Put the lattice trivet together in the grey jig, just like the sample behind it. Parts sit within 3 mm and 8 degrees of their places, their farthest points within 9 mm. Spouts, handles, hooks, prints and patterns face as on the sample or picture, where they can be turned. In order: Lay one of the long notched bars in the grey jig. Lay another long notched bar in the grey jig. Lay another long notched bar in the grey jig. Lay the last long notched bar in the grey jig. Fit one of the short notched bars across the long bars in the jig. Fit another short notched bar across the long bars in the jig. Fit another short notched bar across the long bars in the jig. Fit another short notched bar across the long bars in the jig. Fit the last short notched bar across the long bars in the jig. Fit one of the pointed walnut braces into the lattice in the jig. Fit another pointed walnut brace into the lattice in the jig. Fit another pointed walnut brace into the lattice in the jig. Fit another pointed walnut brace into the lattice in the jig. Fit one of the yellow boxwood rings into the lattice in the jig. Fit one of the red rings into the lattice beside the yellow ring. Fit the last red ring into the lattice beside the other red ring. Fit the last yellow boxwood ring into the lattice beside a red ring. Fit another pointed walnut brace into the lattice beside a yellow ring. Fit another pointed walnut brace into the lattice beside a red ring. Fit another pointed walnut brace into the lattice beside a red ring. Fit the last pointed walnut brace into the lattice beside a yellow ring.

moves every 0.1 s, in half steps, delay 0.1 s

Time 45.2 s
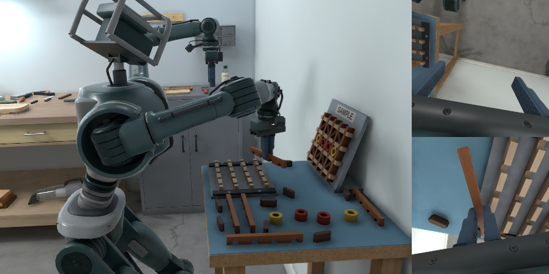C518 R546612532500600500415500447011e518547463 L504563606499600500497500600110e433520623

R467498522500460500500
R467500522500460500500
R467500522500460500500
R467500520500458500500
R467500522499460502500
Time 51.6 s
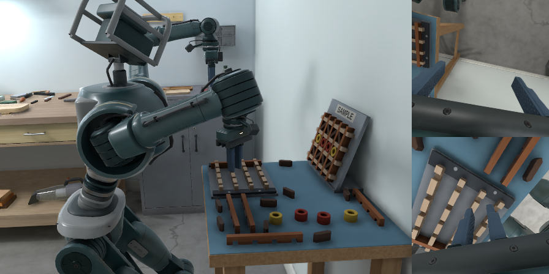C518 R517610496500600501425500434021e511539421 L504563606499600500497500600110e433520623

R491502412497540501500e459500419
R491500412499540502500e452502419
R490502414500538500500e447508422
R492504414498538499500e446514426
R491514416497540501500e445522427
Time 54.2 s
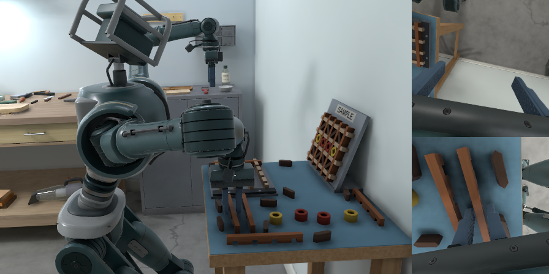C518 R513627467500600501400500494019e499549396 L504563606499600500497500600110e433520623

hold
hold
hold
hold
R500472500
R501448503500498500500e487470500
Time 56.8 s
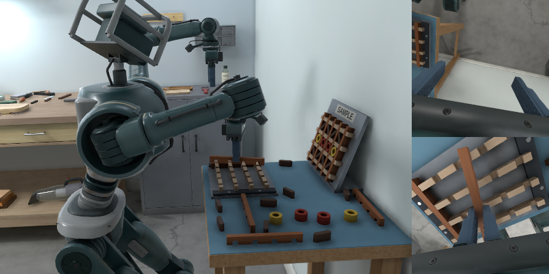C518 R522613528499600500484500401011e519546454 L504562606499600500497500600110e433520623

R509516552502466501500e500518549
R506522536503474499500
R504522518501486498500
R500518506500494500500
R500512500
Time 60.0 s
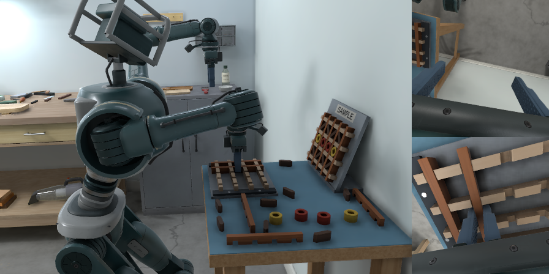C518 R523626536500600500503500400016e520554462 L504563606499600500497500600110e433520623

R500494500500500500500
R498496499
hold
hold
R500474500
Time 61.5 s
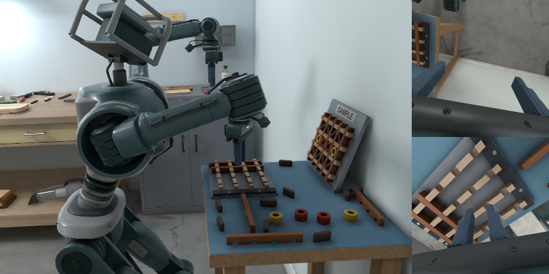C518 R523610510500600501450501413022e517542435 L504562606499600500497500600110e433520623

R501502424497542501500e478488431
R501500424499540502500e473488431
R500500422500540500500
R500500422500540500500
R500500423498540499500
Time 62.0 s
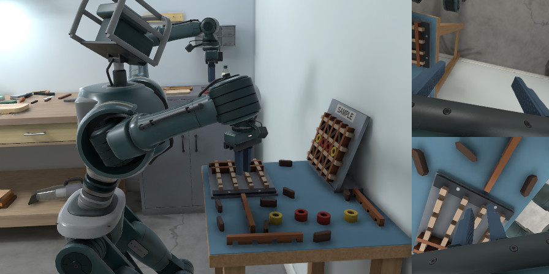C518 R523610489500600501422500438022e510541416 L504562606499600500497500600110e433520623

R501500426498540499500
R501502424500540500500e459502437
R500504422499540502500
R501506424499540502500
R501514426498542499500
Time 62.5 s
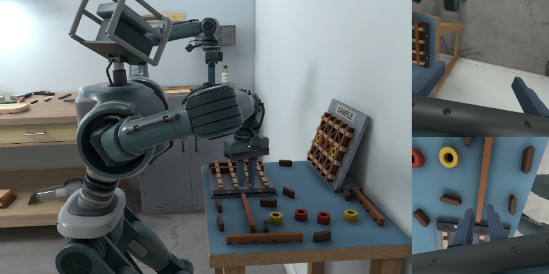C518 R523611470499600501405500470022e499543399 L504563606499600500497500600110e433520623

R501524432498540499500
R500534451500534500500
R499538472500526500500
R500532487500516500500e496506494
R501524496e503502503
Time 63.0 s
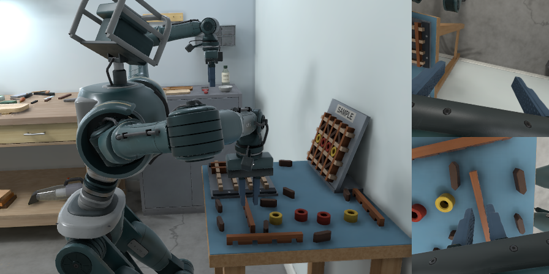C518 R523619459500600501400500497022e493548391 L504563606499600500497500600110e433520623

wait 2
R500500500
hold
R499500502
R499504515
R500510530
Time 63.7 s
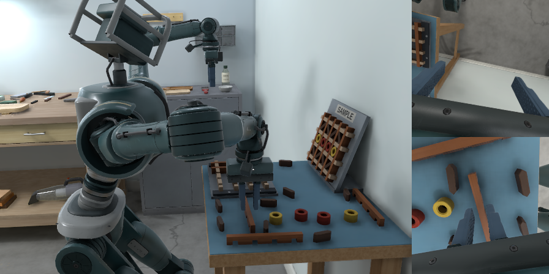C518 R523620460500600501400500497022e494548392 L504562606499600500497500600110e433520623

R499520538
R500526536
R498526523
R499522510
R499514502
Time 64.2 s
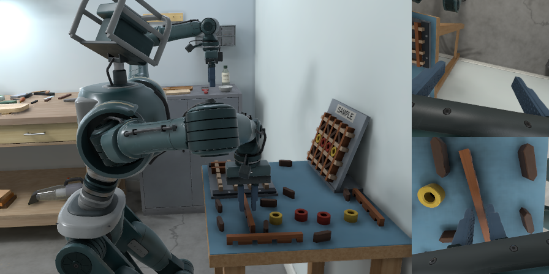C518 R523626467500600500400500497022e500549398 L504563606499600500497500600110e433520623

hold
hold
R500500500500500500479
hold
hold
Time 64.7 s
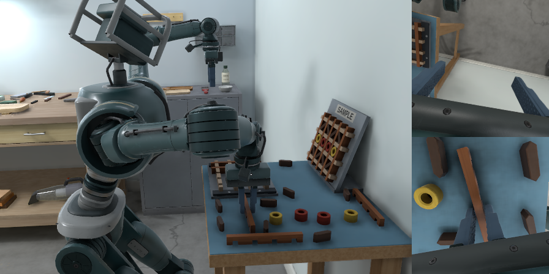C518 R523627467500600501400500497012e501549398 L504563606499600500497500600110e433520623

hold
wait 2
R500474500
R499448502500502500500
R500438511500516500500e493466508
R499450521499532502500
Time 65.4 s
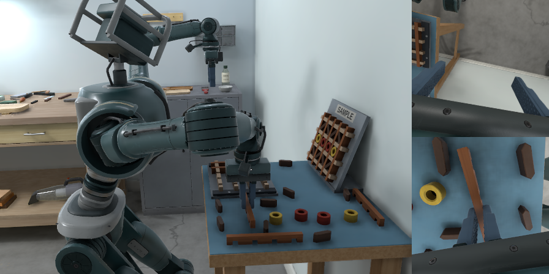C518 R523620467500600501400500499011e499546398 L504563606499600500497500600110e433520623

R500460536500540500500
R500472547500540500500
R500484553500540500500
R501490558500542500500
R501496558500542500500
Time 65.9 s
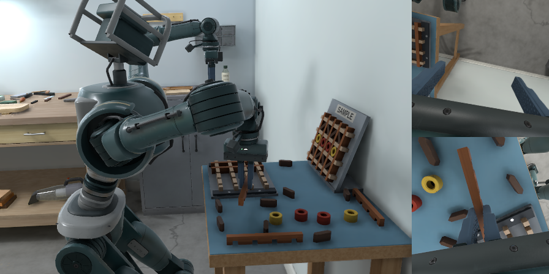C518 R523612478500600500406500533011e505539408 L504563606499600500497500600110e433520623

R501498558500540500500e523478555
R501500558500540500500
R501498558501540498500
R499500557503540499500
R499500557502542501500
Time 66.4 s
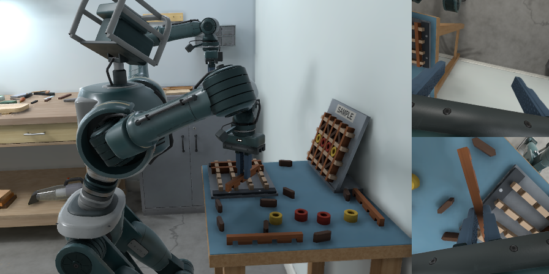C518 R523612493500600500424500565011e510535423 L504563606499600500497500600110e433520623

R501500558500542500500
R501500558500540500500e510486561
R501500556501540498500
R500500555500540500500
R499502557500540500500
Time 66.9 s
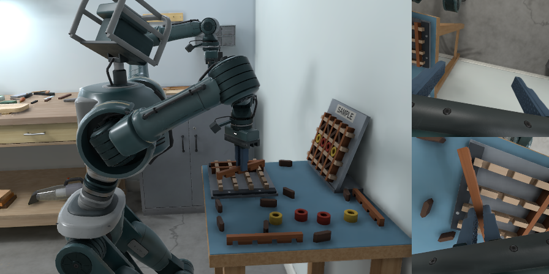C518 R523612507500600500453500588011e513533439 L504563606499600500497500600110e433520623

R501504558502540501500
R501506558503542499500
R500510553501540498500e499496557
R500516542500534500500e497498550
R500520530500528500500
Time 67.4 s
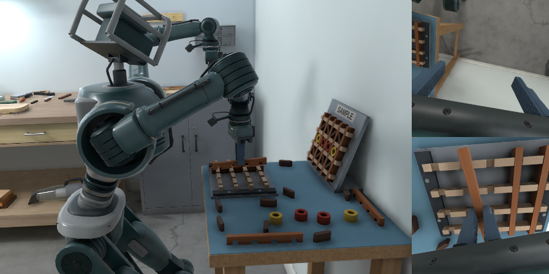C518 R523613522500600500487500599011e514532453 L504562606499600500497500600110e433520623

R501520515500516500500
R501518504
R500512500
R500508500
hold
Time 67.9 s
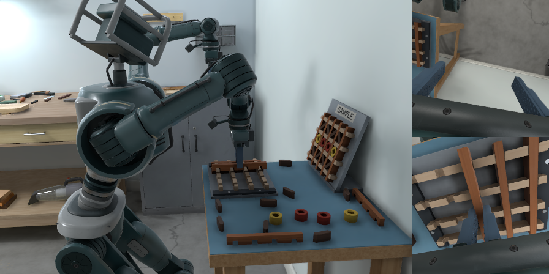C518 R524618525500600500497500600011e514534456 L504563606499600500497500600110e433520623

hold
hold
R501502498
R499506497
R499510497
R500512500
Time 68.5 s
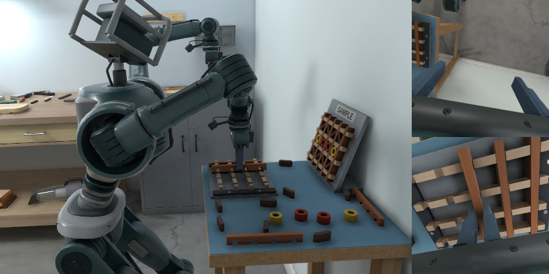C518 R523619524500600500497500600011e514534456 L504563606499600500497500600110e433520623

R500516500
R500518500
R499520497
R499520497
R499520497499500502500
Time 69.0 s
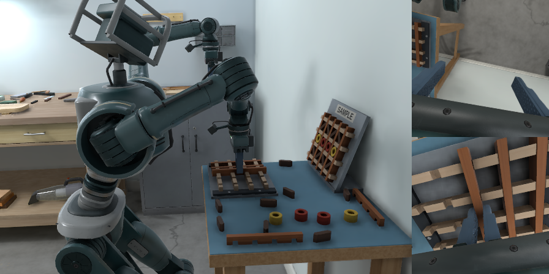C518 R523623524501600500497500600011e515536457 L504563606499600500497500600110e433520623

R499520497
R499520497
R499520496497500501500
R499526496
R499528496
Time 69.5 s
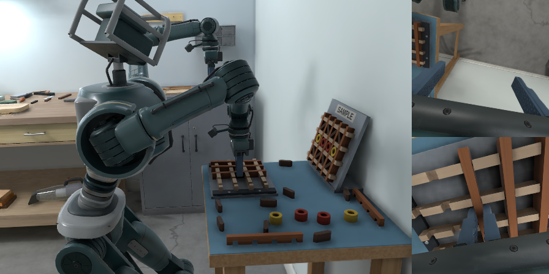C518 R523625524500600500497500600011e516538457 L504562606499600500497500600110e433520623

hold
R499530496
hold
hold
R498534495497500503500
R498540495
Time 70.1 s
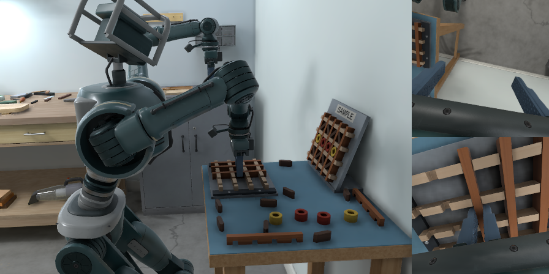C518 R523625524500600500497500600011e516538457 L504562606499600500497500600110e433520623

hold
R498538495
R499518497499500502500
R500502500500500500510e497494501
R500498500e495490502
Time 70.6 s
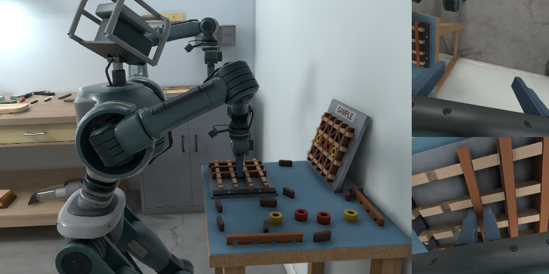C518 R523625524500600500497500600011e516538457 L504563606499600500497500600110e433520623

R500496500
hold
hold
hold
R500476500
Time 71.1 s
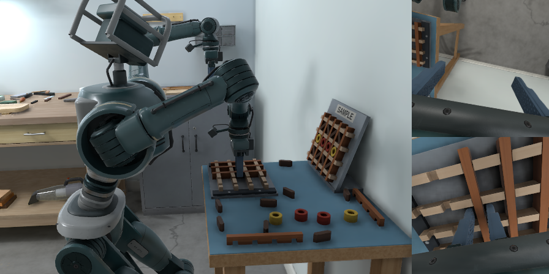C518 R523624524500600499497501600021e515537457 L504562606499600500497500600110e433520623

R503450497500498500500
R518434485499484497500
R536434470499470496500
R557454454500462494500
R571474443500460494500e500500445
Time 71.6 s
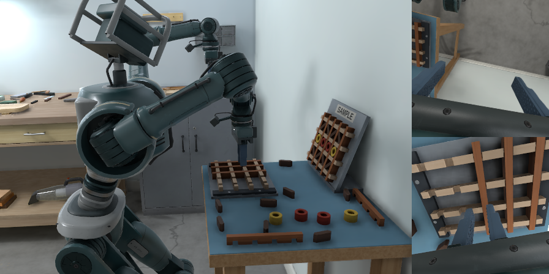C518 R528611520502600500483501599021e514533449 L504563606499600500497500600110e433520623

R575492438498460493500
R577498438496460492500
R577502438496460492500
R580500437496460492500
R578500436496460492500e501518462
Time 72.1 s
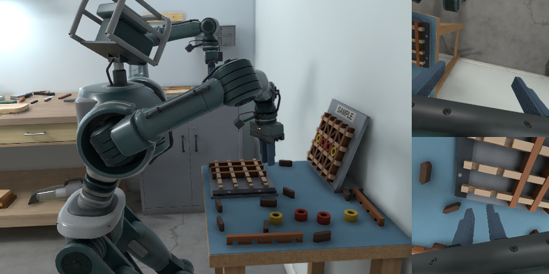C518 R548609504508600500450504586021e515537436 L504563606499600500497500600110e433520623

R577500438496460492500e501516468
R576500440496460492500e502518471
R577500438494460494500e502520475
R575500438494460494500e503522480
R577500438494460492500e503522484
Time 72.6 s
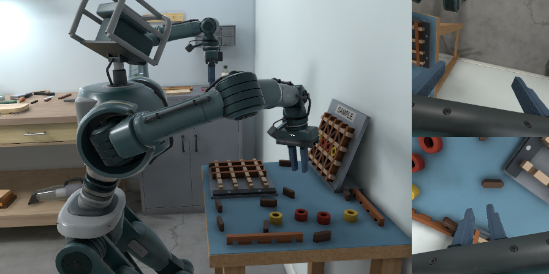C518 R568609488514599500423511563021e515542429 L504562606499600500497500600110e433520623

R577500438493460491500
R575500439492460493500
R576500440492462493500
R576504440493462491500
R576512440493460491500
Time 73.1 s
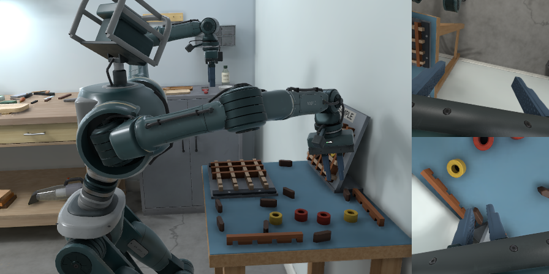C518 R588609472520598500407519532021e517549427 L504562606499600500497500600110e433520623

R571522443490462492500
R553534457492466493500e512530515
R532544475494474494500e509522510
R516538491495484496500e504518506
R510524497
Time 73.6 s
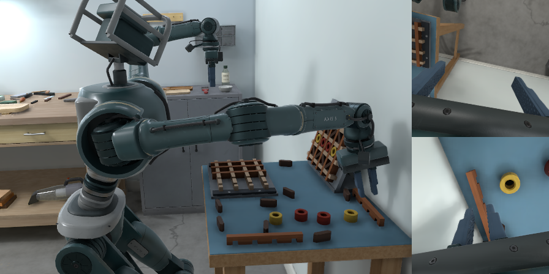C518 R602617461525597501403525503021e519557430 L504562606499600500497500600110e433520623

R504510499
R500504500
hold
hold
R502506518
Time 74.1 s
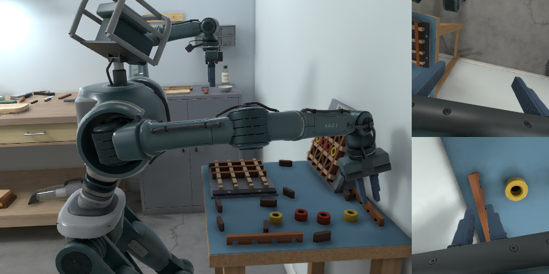C518 R602619460526597500403526501021e520558431 L504563606499600500497500600110e433520623

R503512533
R506526543
R509534535
R509534522
R507526509
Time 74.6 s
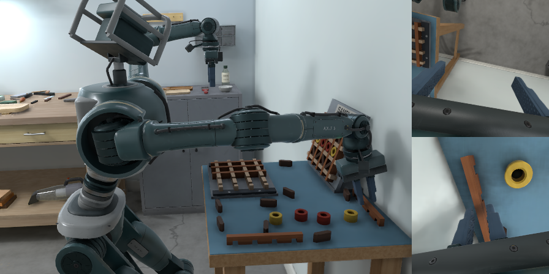C518 R604625468526597500403526501021e522562438 L504563606499600500497500600110e433520623

R506514502
hold
hold
R501498498500500500479
hold
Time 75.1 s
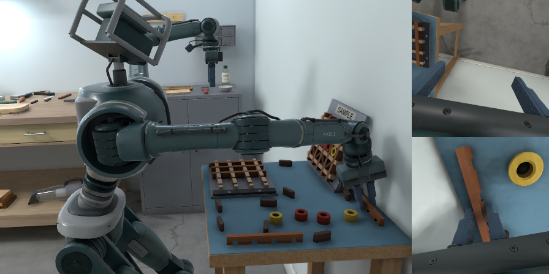C518 R605628469526597500403526501020e522564440 L504563606499600500497500600110e433520623

hold
hold
hold
hold
R492474499
R483448500502502501500
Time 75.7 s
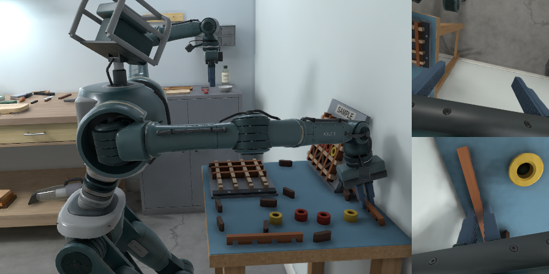C518 R604626469526597500403526501011e522563439 L504563606499600500497500600110e433520623

R470430500506516502500
R456434499509530505500e484444460
R437452497510538508500
R420476497507538509500
R412494503507538509500
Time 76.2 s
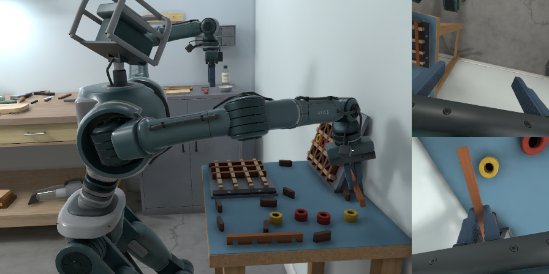C518 R591612468522598501406521526011e517550426 L504563606499600500497500600110e433520623

R411498513508538507500e474470453
R412500526508540507500e479472469
R417502536507540509500e484476484
R423502545507538509500e492478499
R426500552507538509500
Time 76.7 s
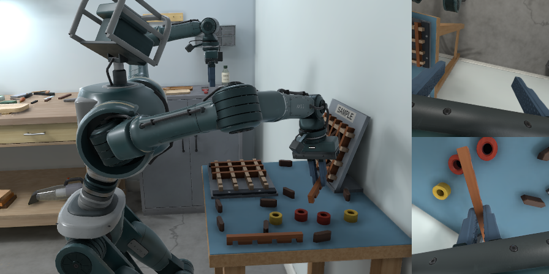C518 R569612475516599501420513559011e512543419 L504563606499600500497500600110e433520623

R429500557506538506500
R430502560506540506500
R432500559506540508500
R431500558506540508500e502478530
R431500558506540508500
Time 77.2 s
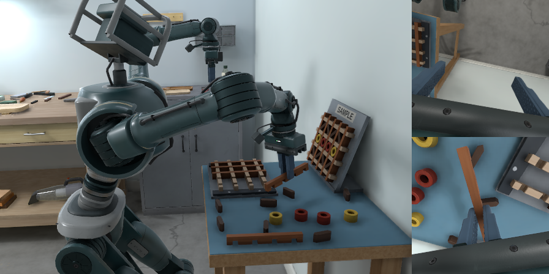C518 R551612490510599501445505583011e513539425 L504563606499600500497500600110e433520623

R429500557504540508500
R431500558504540508500
R431502558504540508500
R431504558504540508500e500480547
R433508557502538507500
